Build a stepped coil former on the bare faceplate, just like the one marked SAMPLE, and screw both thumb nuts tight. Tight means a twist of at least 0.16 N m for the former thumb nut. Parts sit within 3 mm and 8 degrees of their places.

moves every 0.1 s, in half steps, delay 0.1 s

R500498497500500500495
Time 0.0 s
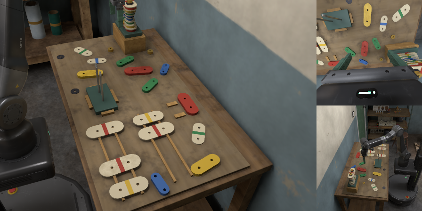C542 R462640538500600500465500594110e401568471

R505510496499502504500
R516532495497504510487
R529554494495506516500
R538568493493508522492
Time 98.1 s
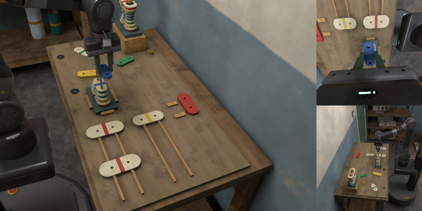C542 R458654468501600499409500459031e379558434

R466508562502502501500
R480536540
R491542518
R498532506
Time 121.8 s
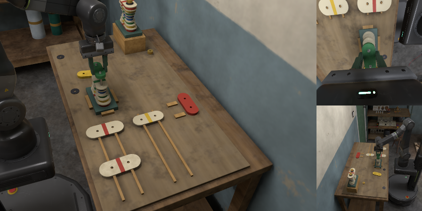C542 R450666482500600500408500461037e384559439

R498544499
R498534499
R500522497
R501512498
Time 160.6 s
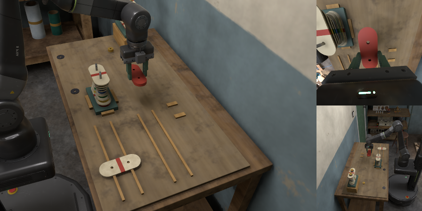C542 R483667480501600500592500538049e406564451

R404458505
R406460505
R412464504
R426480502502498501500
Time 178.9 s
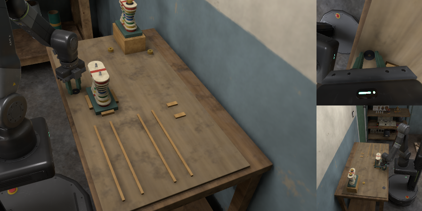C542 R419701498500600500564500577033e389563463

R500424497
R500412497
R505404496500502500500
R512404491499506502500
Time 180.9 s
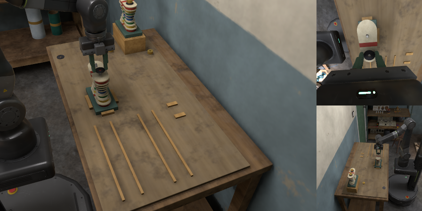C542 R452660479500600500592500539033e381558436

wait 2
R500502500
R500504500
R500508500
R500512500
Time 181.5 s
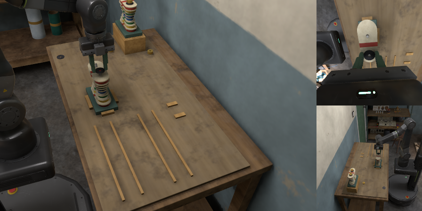C542 R451660479500600500592500539033e381558436

R500514500
R498516499
R498512499
R500506500500500500510
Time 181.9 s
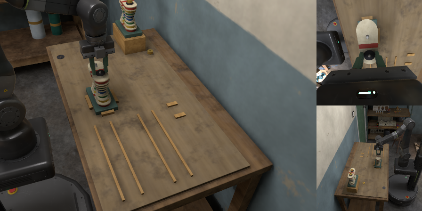C542 R451664479500600500592500539033e383559438

R500502500500500500508
hold
hold
hold
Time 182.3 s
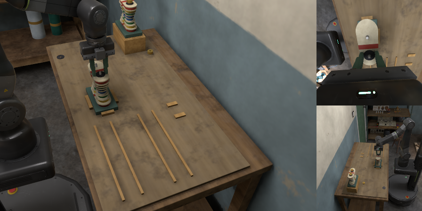C542 R451664479500600500592500539037e383559438

hold
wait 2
R499474502
R495448506
R478440526500498500500
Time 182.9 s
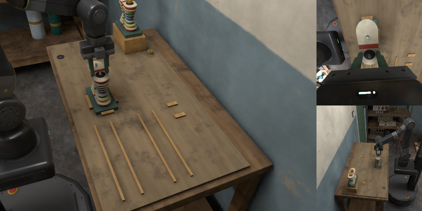C542 R451662479500600500592500539041e382558437

R462448551500496500500
R451482568500494500500
R445518576500494500500
R441536578500494500500
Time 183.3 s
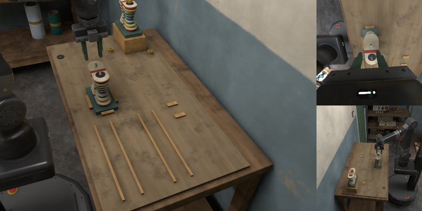C542 R444653489501600500591499542041e378558434

R441540578502494501500
R444542578502494501500
R444544578502494501500
R442544577502494501500
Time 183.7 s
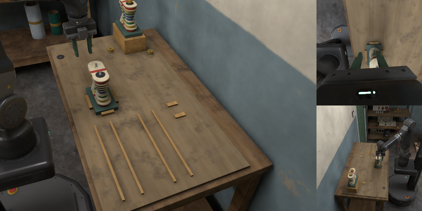C542 R431661506501600500589500546041e382559441

R442542577
R442542577502496501500
R444542578502494501500
R445544576502494501500
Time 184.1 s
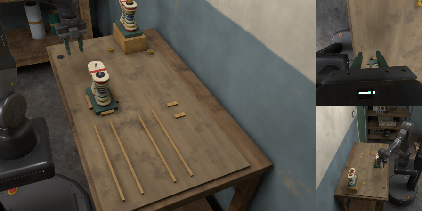C542 R418670523501600500587500549041e383561454

R444544578502494501500
R442542577502494501500
R442542577502494501500
R444542575502494501500
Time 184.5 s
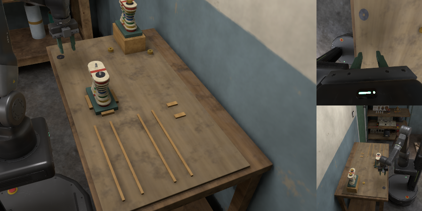C542 R406679540500600500585500553041e382565470

R446540575500494500500
R451536566500494500500
R458534556502496501500
R472532537
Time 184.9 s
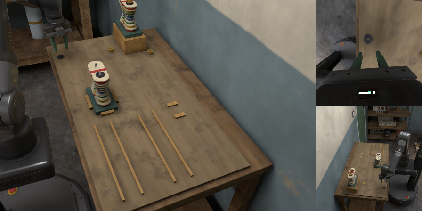C542 R394688556501600499582500557041e377572486

R487530518502498501500
R496518505
hold
hold
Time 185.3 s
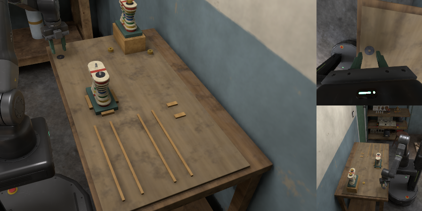C542 R390694562500600500582500558041e376576492

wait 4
R500498497
hold
hold
hold
R502512497
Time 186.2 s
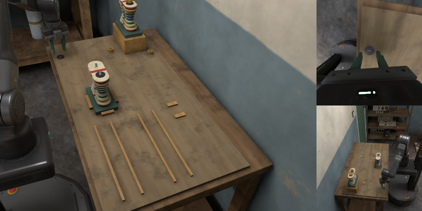C542 R390694562500600500582500558041e376576492

R502524497
R502526497
R501522498
R501516498
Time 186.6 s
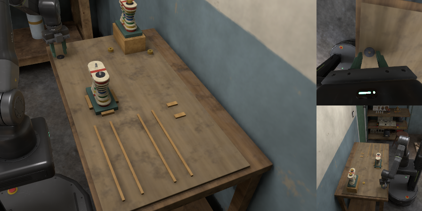C542 R390699561500600500582500558041e376577494

R501510498
R500506497
R500504497
hold
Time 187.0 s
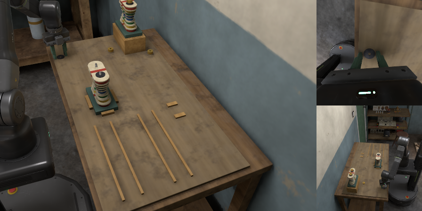C542 R390701561500600500582500558041e376578496

R500500500
R500500500500500500481
hold
hold
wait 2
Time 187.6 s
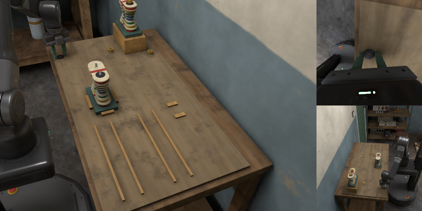C542 R390701562500600500582500558035e376579496

hold
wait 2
R505472494
R510446487500502500500
R526436465
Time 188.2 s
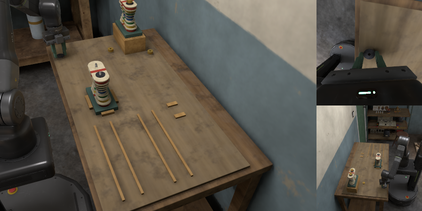C542 R391698561500600500582500558035e376578495

R543442442500504500500
R554448428500506500500
R558454423498508499500
R560456423498508499500
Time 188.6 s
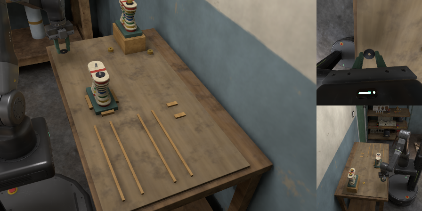C542 R401685548500600500584500555035e380569481

R560456423500506500500
R559456422500506500500
R559456422498506499500
R560456423498506499500
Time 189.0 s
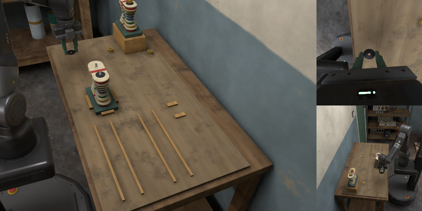C542 R414676532500600501587500550035e383563465

R560458423498506499500
R560458423498508499500
R560456423498508499500
R560456423500506500500
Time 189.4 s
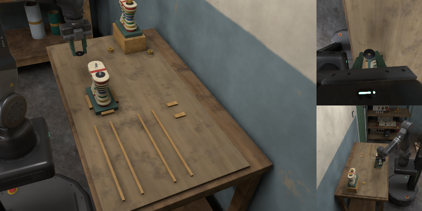C542 R427667515500600500589500545035e384560450

R559456424500506500500
R558458426498506499500
R556462429498506499500
R547482440498506499500
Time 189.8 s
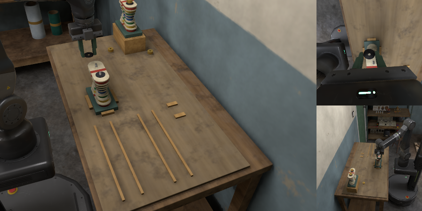C542 R440657498500600501591500541035e382559440

R536504455
R521518476498502499500
R507522490
R501514498
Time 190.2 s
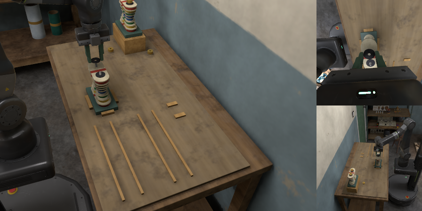C542 R446658490500600500592500539035e382559438

R500504500
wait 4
R499500502
hold
hold
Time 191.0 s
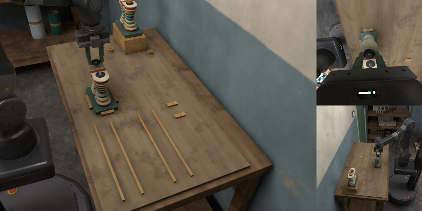C542 R446660490500600500592500539035e382559439

hold
R500502500
R500504500
R498508499
R498512499
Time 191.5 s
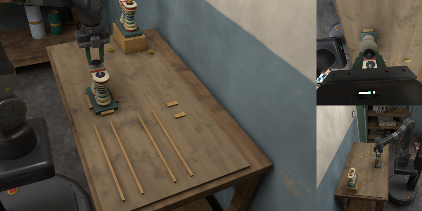C542 R446661491500600500592500539035e383559439

R500514500
R500514500
R501512498
R501508498500500500510
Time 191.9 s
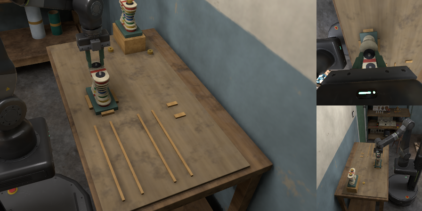C542 R446664491500600500592500539035e384559440

R498504499500500500506
hold
hold
hold
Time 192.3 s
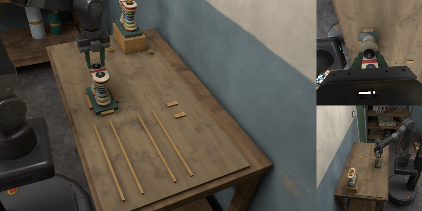C542 R446665491500600500592500539041e384559441

hold
R501472506500496500500
R502448514500492500500
R500458533500480500500
R500482553500468500500
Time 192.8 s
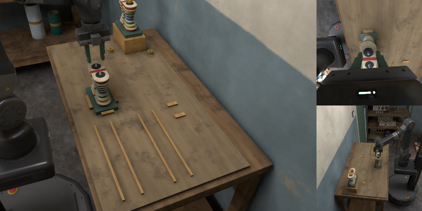C542 R446658493500600500590500543041e383559439

R502504564500464500500
R502520564500464500500
R502526564500464500500
R502524564502464501500
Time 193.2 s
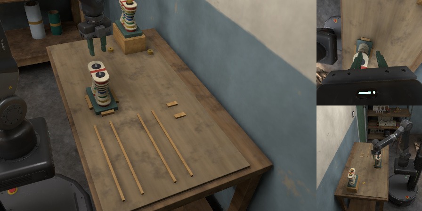C542 R447659507500600500575500566041e387560447

R502524561502464501500
R502526561500462500500
R502526564500462500500
R502524564503464500500
